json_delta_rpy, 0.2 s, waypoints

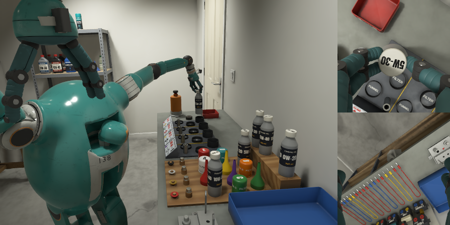R 388 -326 493, 0 0 -100, 0 100 0, 126, tips 0 -75 146, 12 74 147, -12 74 147. L 97 920 245, 17 37 -91, 88 -47 -2, 27, tips 0 22 145, 12 -22 146, -12 -23 147. Base. Camera 724 -546 572, -49 82 -29, 86 50 -4

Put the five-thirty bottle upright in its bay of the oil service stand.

{"right": {"position": {"x": 0.0, "y": -0.4, "z": -0.1}}, "left": {"position": {"x": 9.7, "y": 1.3, "z": -11.1}, "rotation": {"roll": -0.7, "pitch": 1.4, "yaw": 0.0}, "grip": 0.10, "thumb": {"thumb_x": 0.0, "thumb_y": -15.8, "thumb_z": -5.5}, "index": {"index_x": 0.0, "index_y": 12.1, "index_z": -3.7}, "middle": {"middle_x": 0.0, "middle_y": 13.1, "middle_z": -3.8}}, "base": {"forward": -0.3, "left": 0.1, "turn_left": 0.0}}
